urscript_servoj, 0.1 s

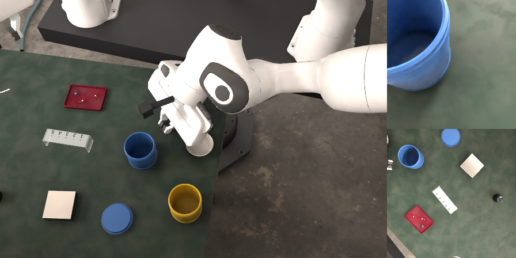R joints -54 -32 57 120 35 75 115, 541 -206 372, 11 12 -99, 83 -55 2, 80. L joints 137 -66 -110 142 -130 43 -102, 430 19 21, 42 -39 -82, -68 -74 0, 5. Camera 834 228 841, -44 -15 -88, -27 96 -3
servoj([-0.9442, -0.5647, 1.0023, 2.0977, 0.6170, 1.3013, 2.0089]) # right
rq_move(0) # right
servoj([2.3910, -1.1503, -1.9192, 2.4740, -2.2762, 0.7582, -1.7776]) # left
rq_move(241) # left

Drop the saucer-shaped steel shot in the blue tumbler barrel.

servoj([2.3605, -1.1234, -1.8565, 2.4840, -2.1962, 0.7613, -1.8130]) # left
rq_move(255) # left
